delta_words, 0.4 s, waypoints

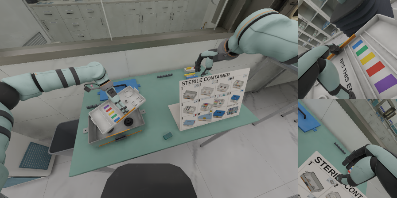R 222 262 359, 0 100 0, -26 0 97, 23, tips 13 21 105, 18 57 106, 4 57 106. L -171 454 306, 0 100 1, -76 0 65, 81, tips 1 22 94, 18 -110 90, 4 -111 91. Base. Head 0 44. Camera 581, 0 78 62, 100 0 0

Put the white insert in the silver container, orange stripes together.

R up 1 tipaway 0 close 1t500500500i500500500 L left 1 down 2 near 32 cw 17t512529467i504486487m498481484 B500500500
